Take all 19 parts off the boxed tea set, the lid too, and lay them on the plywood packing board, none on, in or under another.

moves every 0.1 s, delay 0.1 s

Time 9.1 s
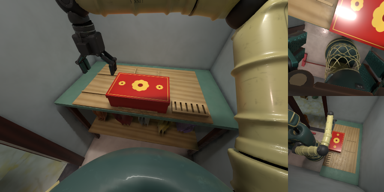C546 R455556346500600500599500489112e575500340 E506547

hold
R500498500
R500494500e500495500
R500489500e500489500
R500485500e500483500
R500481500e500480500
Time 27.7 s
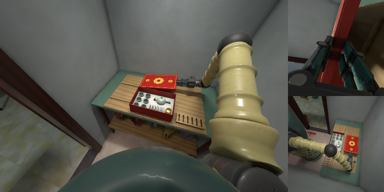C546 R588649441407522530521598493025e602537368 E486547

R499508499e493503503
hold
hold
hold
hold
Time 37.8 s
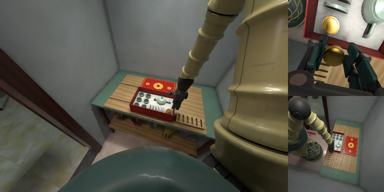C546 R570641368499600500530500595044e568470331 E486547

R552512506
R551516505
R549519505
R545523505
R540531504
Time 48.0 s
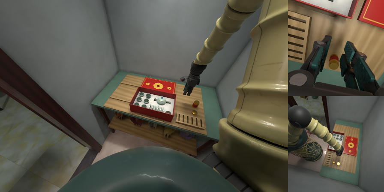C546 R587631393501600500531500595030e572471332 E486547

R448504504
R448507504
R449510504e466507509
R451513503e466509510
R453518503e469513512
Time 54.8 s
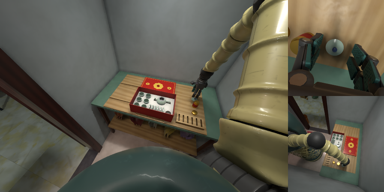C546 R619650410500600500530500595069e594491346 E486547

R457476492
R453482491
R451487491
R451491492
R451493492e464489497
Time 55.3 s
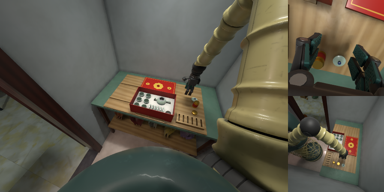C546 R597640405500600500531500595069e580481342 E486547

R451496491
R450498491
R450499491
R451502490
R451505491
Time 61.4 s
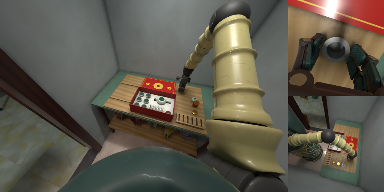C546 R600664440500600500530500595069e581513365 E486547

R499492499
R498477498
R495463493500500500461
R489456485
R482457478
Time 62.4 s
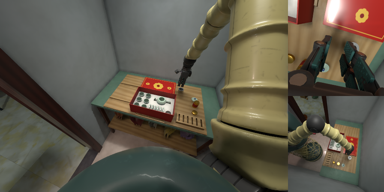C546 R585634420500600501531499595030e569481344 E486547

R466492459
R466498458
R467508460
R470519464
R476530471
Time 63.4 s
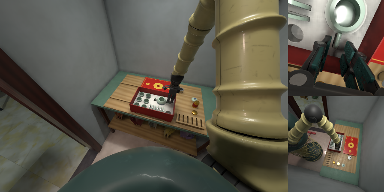C546 R560654390500600499530501595030e557485348 E486547

R500511500
R499504500
hold
R500499499
hold
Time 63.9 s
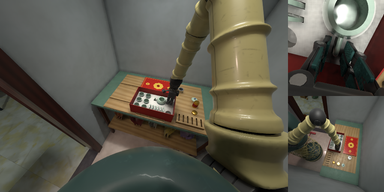C546 R560659390500600500530500595030e557487351 E486547

hold
R500500500500500500470
hold
hold
hold
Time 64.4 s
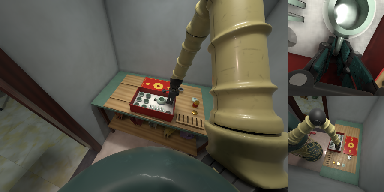C546 R560659390500600500530500595009e557487351 E486547

R499498500
R499490500e493493494
R499480500e493485487
R498469500e497478479
R499462500e499474474
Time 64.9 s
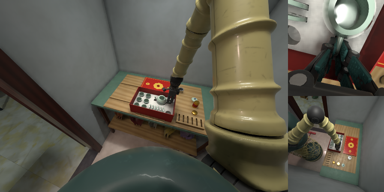C546 R560651390500600500530500595010e555482345 E486547

R500464499e499476475
R500472499500500500500e499481481
R500485500e500490490
Re501497497
hold
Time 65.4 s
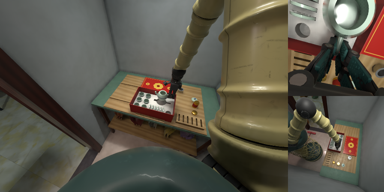C546 R560639390500600500530500595010e554474337 E486547

R499499500
R500497500
R504489501
R510481504
R522479509
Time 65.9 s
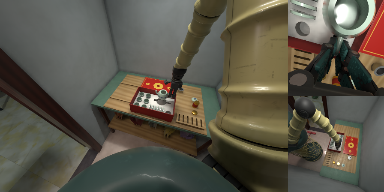C546 R561636391500600500530500595010e554473335 E486547

R533482514
R541488518
R546494521
R547498521
R546500520e527512508
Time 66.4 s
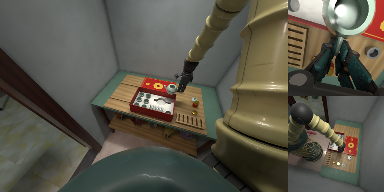C546 R582629400500600499530501595010e568471333 E486547

R546503519
R545506520
R544508520
R545509520
R544510520
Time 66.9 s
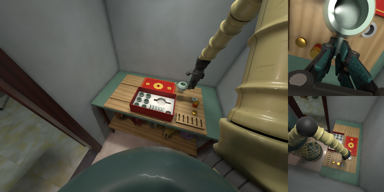C546 R610633412500600499530501595010e588482340 E486547

R543511520e526522512
R543514519
R542517518
R541521517
R538525517
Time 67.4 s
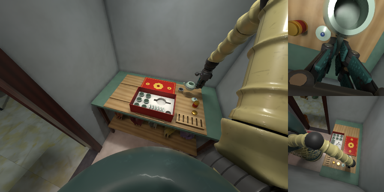C546 R634643423500600499530501595010e603497347 E486547

R528528513
R518529508
R507528504
R500526501
R498520499e500514508
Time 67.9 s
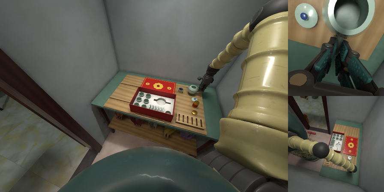C546 R644658427500600499530501595010e610510352 E486547

R498513499
R498506499
hold
hold
R498499500
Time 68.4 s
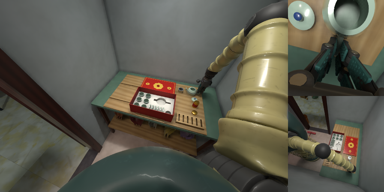C546 R643663427500600500530500595010e610514355 E486547

R498500500500500500520
hold
hold
R500499499
R500496499
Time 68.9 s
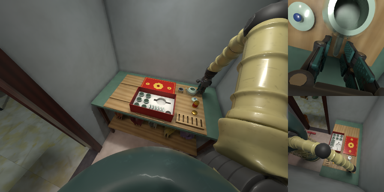C546 R643663427500600500530500595030e610515355 E486547

R500484500
R498472499500500500540
R490464495499500500540
R481462489498500500540
R471466484498500501527
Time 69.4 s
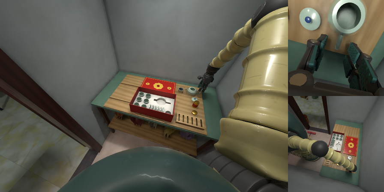C546 R641651426500600499530501595058e608507351 E486547

R463471479498500501500
R458477475497500501500
R454481473497500501500e469471490
R453486473497500501500e468474491
R452489473497500500500e471477490
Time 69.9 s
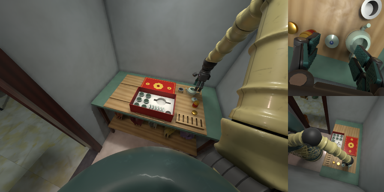C546 R617637412498600496530505595073e592486342 E486547

R452492472497500501500e472480490
R453494472497500501500
R453496472497500501500
R453497472497500501500
R453499471497500501500
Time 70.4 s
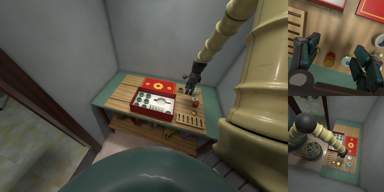C546 R591634396498600491531509595073e577476337 E486547

R452500472
R453502472497500501500e474491494
R454505472497500502500e475494497
R455509472497500502500
R456511472
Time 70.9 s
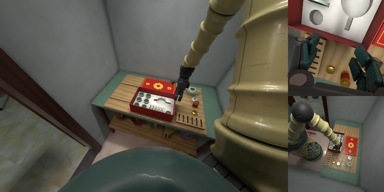C546 R568635382496599488530513594073e564472334 E486547

R457515473498500501500
R460519475497500501500
R471524481
R484528487499500501500
R493530491
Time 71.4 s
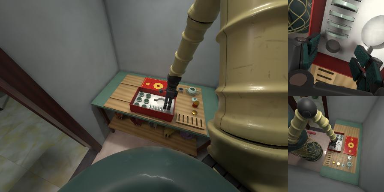C546 R548648369496599484530517594073e552477340 E486547

R497530494
R498524496500500501500
R499517497
R500508498
hold
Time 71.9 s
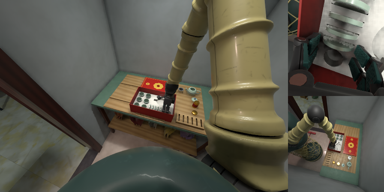C546 R547659367495598483530518594073e553485348 E486547

hold
R499499500500500500481
hold
R500500500
hold
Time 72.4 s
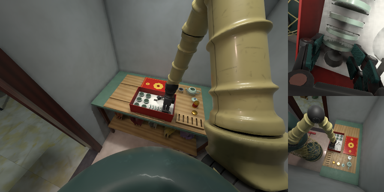C546 R547659367495598483530517594061e553485348 E486547

R500499500
R500491500
R500480500500500500490e495485485
R500469500
R500463500
R500466500
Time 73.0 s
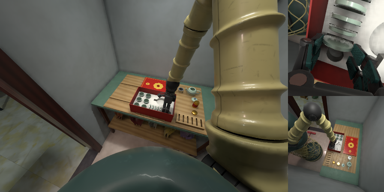C546 R547649367494599484530517594061e553475339 E486547

R500473499
R499485500
hold
R500500500
hold
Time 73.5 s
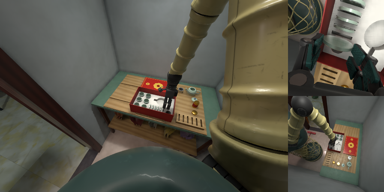C546 R547639367495598483530517594061e552470333 E486547

hold
hold
R506490498
R516480495
R530478490
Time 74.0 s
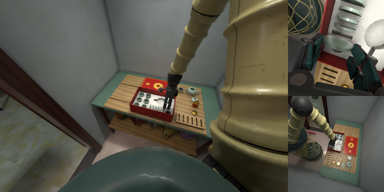C546 R549636366495598483530518594061e555467328 E486547

R542484486e523488481
R545497486
R544509488
R539523488
R531535489
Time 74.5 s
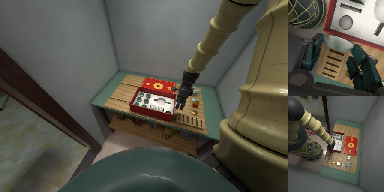C546 R571634360494598484530518594061e571466326 E486547

R520541493
R511541497
R504532499
R501521499
R500510499
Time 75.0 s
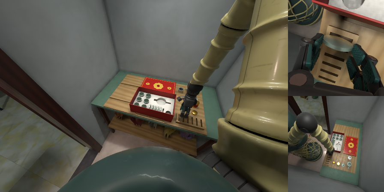C546 R579654357494598483530518594061e578480341 E486547

hold
hold
hold
R499502500
R500506500
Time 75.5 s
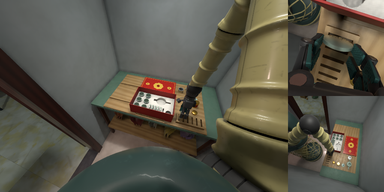C546 R580655357495598483530517594061e579481342 E486547

R501511500
R500514500
R500514499
R500511499
hold
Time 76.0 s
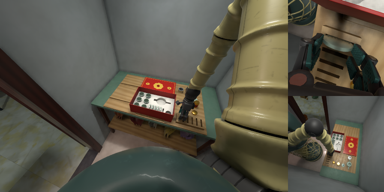C546 R580663357495598483530518594061e580487347 E486547

R499501500
hold
hold
R500501500500500500515
R500501499500500500512
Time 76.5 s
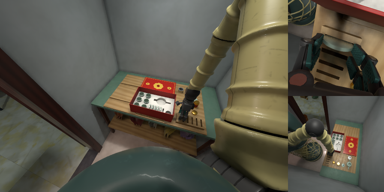C546 R580663357495598483530518594061e580487347 E486547

hold
hold
R500492502
R500479504e493482486
R499467505
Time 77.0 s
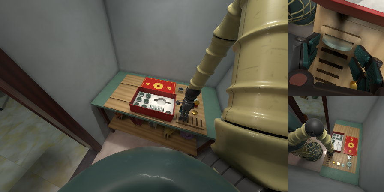C546 R580661357495598483530518594073e580486346 E486547

R497461507
R490462510
R480467513
R468475514
R459483515
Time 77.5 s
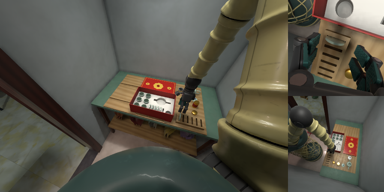C546 R573641363495598484530517594073e573472333 E486547

R454491515e465497500
R452498515e465502505
R454506513e470507510
R459514509
R470522505
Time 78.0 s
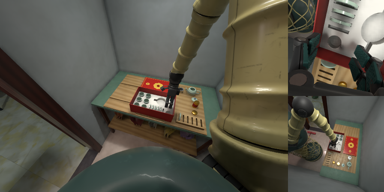C546 R547641371496598483530518594073e551472335 E486547

R482527500
R492530497
R497530496
R498526496
R499518496
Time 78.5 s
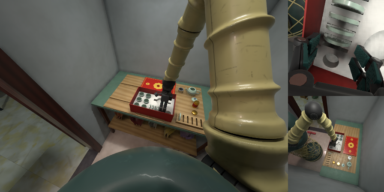C546 R541655370495598483530518594073e548482345 E486547

R500510497
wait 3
R500500500
hold
hold
R500500500
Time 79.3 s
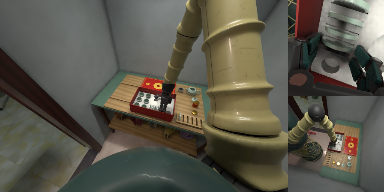C546 R542659369495598483530518594073e549486349 E486547

hold
hold
R500500500500500500481
hold
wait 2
R500495499
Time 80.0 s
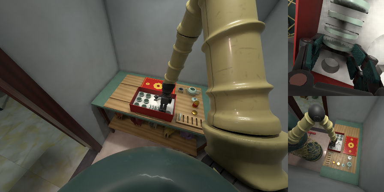C546 R542659369495598483530518594062e549486349 E486547

R500486499
R500475499500500500490
R499465499e495474474
R499463499
R499468499
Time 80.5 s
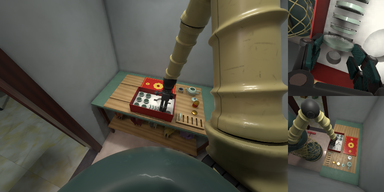C546 R542645369495598484530517594062e549475338 E486547

R500479500
R500491501
hold
hold
hold
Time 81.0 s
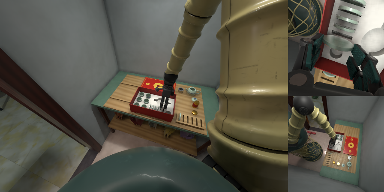C546 R542639369495598483530518594062e548471333 E486547

R512495496
R525490492
R537487488
R544488485
R546491485
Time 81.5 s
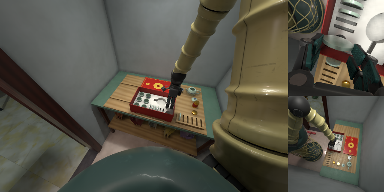C546 R557635364494598483530518594062e560466328 E486547

R547495485e524494489
R547502486
R546511486
R540522487
R531530490
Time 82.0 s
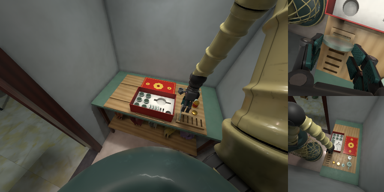C546 R580637357494598483530518594062e574466325 E486547

R520535494
R511536496
R505529497
R501519499
R499509500
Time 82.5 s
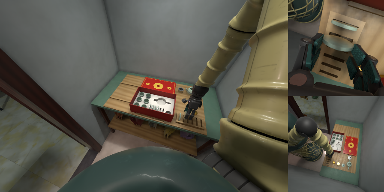C546 R588654354494598483530518594062e584479338 E486547

hold
hold
R500499499
hold
R499500500
